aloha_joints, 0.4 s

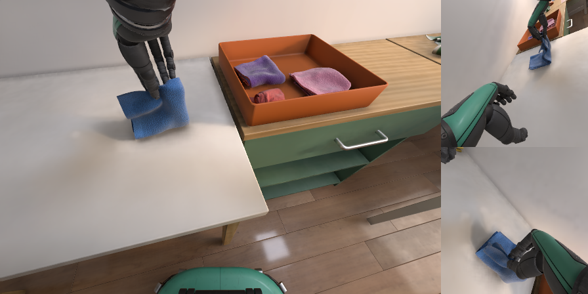R joints 131 16 -85 104 75 -74 61, 506 126 918, 6 2 -100, 85 52 6, 0, tips 16 36 124, 21 51 126, 6 49 126, -13 47 121, -28 49 110. L joints -20 67 80 108 110 -91 -30, 415 470 931, 12 -9 -99, -82 55 -15, 66, tips 15 -6 124, 21 -88 125, 4 -88 125, -12 -88 121, -27 -88 110. Torso joints 81. Base. Head 0 32. Camera 245 0 1087, 59 0 -80, 0 -100 0
[-0.341, 1.178, 1.396, 1.879, 1.919, -1.590, -0.516, 0.69, 0.015, -0.006, 0.124, 0.021, -0.088, 0.125, 0.004, -0.088, 0.125, -0.012, -0.088, 0.121, -0.027, -0.088, 0.110, 2.282, 0.274, -1.490, 1.814, 1.312, -1.299, 1.072, 0.00, 0.016, 0.036, 0.124, 0.021, 0.051, 0.126, 0.006, 0.049, 0.126, -0.013, 0.047, 0.121, -0.028, 0.049, 0.110, 0.081, 0.000, 0.000, 0.000, -0.001, 0.559]

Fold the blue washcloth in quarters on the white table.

[-0.343, 1.176, 1.394, 1.881, 1.917, -1.588, -0.517, 0.69, 0.015, -0.007, 0.124, 0.021, -0.088, 0.125, 0.004, -0.087, 0.125, -0.012, -0.088, 0.121, -0.028, -0.089, 0.110, 2.291, 0.320, -1.495, 1.908, 1.357, -1.328, 1.110, 0.00, 0.019, 0.072, 0.107, 0.019, 0.029, 0.116, 0.005, 0.037, 0.120, -0.013, 0.047, 0.121, -0.028, 0.050, 0.110, 0.082, 0.000, 0.000, 0.000, -0.001, 0.559]
